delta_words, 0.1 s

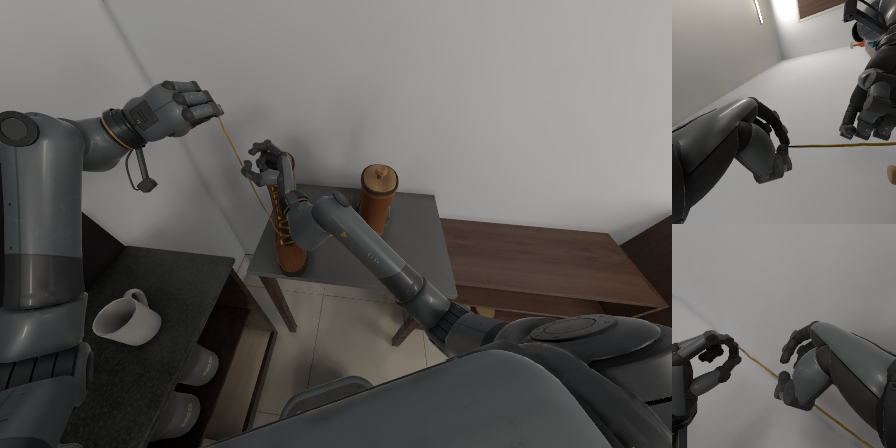R -200 288 440, -94 -21 26, 31 -23 93, 3, tips 17 33 107, 25 61 109, 6 44 75, -13 40 66. L -233 190 455, 52 20 83, -73 60 31, 0, tips 17 -38 108, 24 -50 109, 6 -44 69, -13 -41 61. Base. Camera 629, 0 76 65, 100 0 0

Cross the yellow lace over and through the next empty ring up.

R left 18 up 5 away 6 tipaway 0t500500500i500500500m500500500r500500500 L right 0 open 1t501496498i500503498m500500500r500500499 B500500500
